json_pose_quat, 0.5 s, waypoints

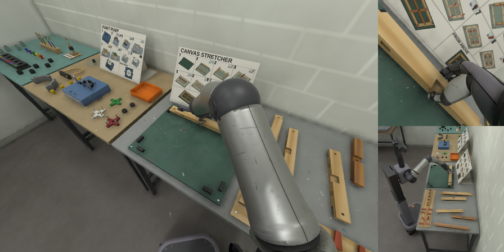R 625 -157 30, 0 0 -100, 77 -63 0, 34, tips 12 15 105, 18 61 105, 4 61 105, -11 62 102. Base. Head -8 49. Camera 129 -12 584, 65 -9 -76, -14 -99 0
{"arm": {"position": [0.625, -0.157, 0.030], "rotation": [0.002, -0.904, -0.429, -0.001], "gripper": 0.034, "thumb": [0.012, 0.015, 0.105], "index": [0.018, 0.061, 0.105], "middle": [0.004, 0.061, 0.105], "ring": [-0.011, 0.062, 0.102]}, "base": [0.000, 0.000, 0.000], "head": [-0.144, 0.859]}

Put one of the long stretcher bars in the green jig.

{"arm": {"position": [0.630, -0.162, 0.018], "rotation": [0.001, -0.904, -0.428, 0.001], "gripper": 0.019, "thumb": [0.016, 0.054, 0.089], "index": [0.017, 0.037, 0.097], "middle": [0.003, 0.049, 0.101], "ring": [-0.010, 0.055, 0.101]}}
